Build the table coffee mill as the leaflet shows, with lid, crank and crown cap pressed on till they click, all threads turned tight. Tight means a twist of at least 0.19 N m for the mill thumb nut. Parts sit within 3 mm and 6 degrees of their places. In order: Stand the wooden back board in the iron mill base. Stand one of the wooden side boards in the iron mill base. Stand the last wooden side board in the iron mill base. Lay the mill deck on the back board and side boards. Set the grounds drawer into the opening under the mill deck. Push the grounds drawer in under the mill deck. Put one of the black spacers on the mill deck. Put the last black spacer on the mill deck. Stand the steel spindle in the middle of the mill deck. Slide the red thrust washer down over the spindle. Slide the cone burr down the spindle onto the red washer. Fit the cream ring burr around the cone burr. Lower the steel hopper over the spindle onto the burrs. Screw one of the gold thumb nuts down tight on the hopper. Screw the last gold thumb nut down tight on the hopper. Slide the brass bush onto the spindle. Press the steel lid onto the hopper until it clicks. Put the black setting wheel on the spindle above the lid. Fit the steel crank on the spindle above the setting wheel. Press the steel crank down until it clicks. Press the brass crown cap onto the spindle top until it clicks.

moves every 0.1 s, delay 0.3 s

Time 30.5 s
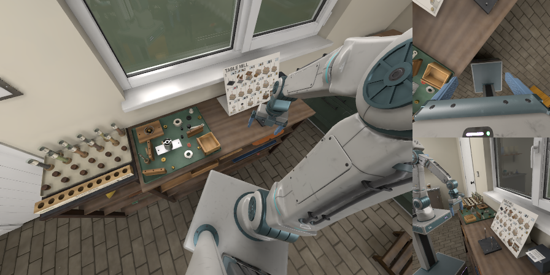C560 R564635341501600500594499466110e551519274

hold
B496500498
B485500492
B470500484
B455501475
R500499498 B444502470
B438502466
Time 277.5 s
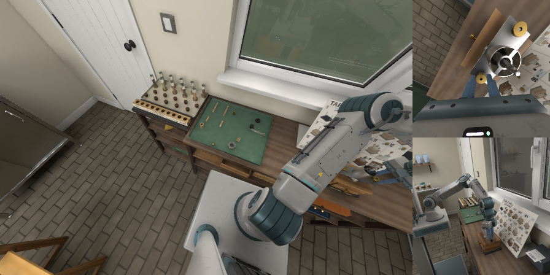C560 R691660289501600500474500597024e609574314

R498500499500500501508
R500500500500497500500
R501499500500488500500
R501498500500477500500
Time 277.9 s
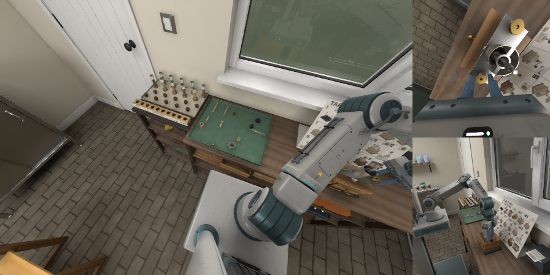C560 R691660289501600500477500597029e609575314

R501498500500462500500
R500500501499451500500e501492493
R500500500499445499500
R500500500499444499500
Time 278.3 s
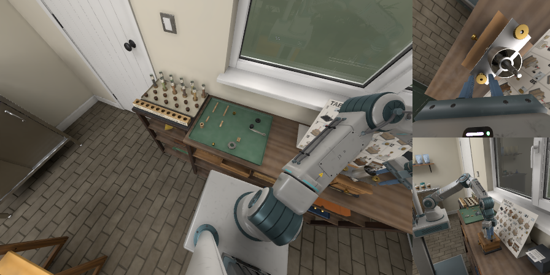C560 R691660289500600500462500593032e610573313

R500499499500444500500
R500500500499444500500e502490489
R500500500499444500500
R499500501499444500500
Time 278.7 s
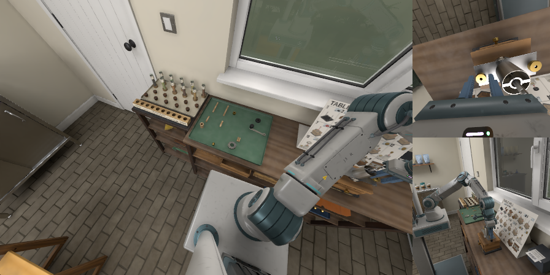C560 R691659289501600500410501544032e610569309

R500499500500444500500
R500500499500444500500
R500500500500444500500e502491487
R500500501499444500500
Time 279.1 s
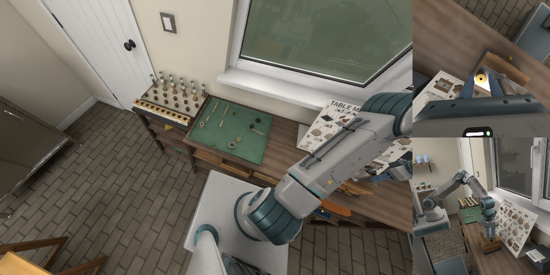C560 R691659289501600499403500478032e611564304

R500499501499444500500
R500499500500444500500
R500499499500444500500
R500500500500444499500
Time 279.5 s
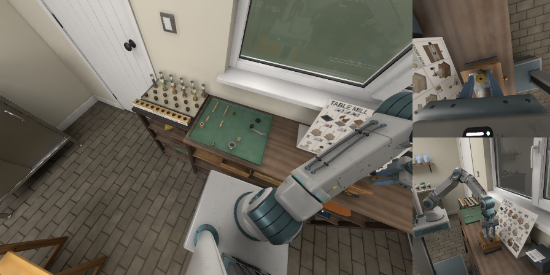C560 R692659289501600500455500411032e612560298

R500500501500444499500
R500500500499444500500
R500500500499444500500
R500500500499444500500e503495486
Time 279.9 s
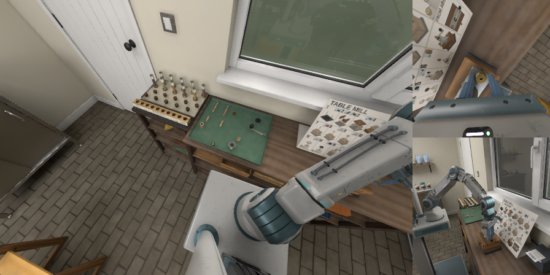C560 R692659289501600500531499405032e614556291

R500500500500444500500
R499500500500444500500
R500500500500444500500
R499499500500444500500
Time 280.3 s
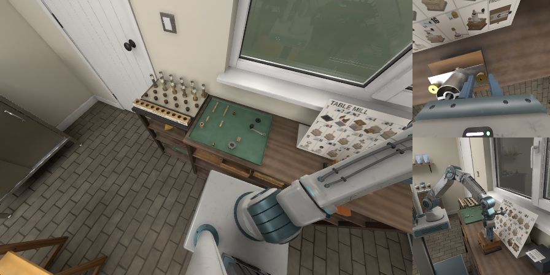C560 R692659289501600500589499455032e615554285

R500499500500444500500
R500500500500444500500
R500500500500444500500e504500486
R500500500500443500500
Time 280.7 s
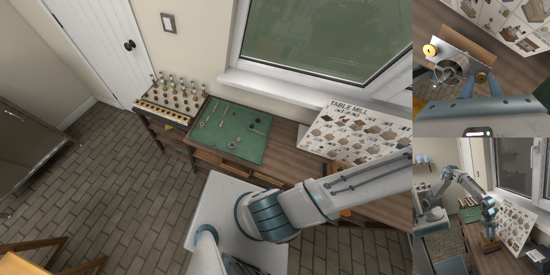C560 R692659289501600500598499521032e617553278

R500500501500443500500
R500500500500447500500
R500500500500466500500
R500501500
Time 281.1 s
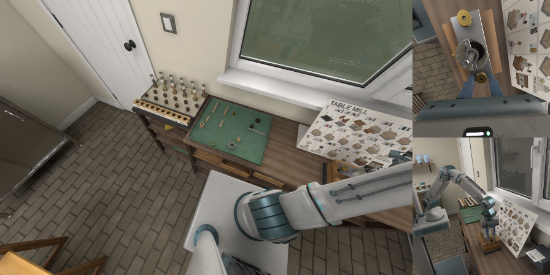C560 R692659289500600500545500589032e619553271

R499501500500498500500
hold
hold
hold
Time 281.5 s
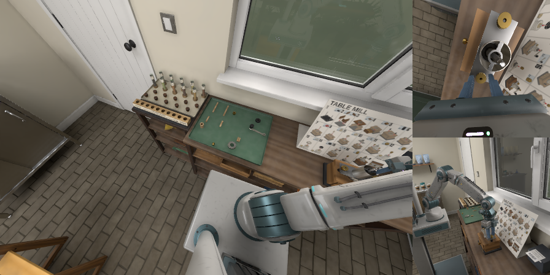C560 R692659289500600500497500600032e620553267

R500500500500500500467
hold
hold
hold
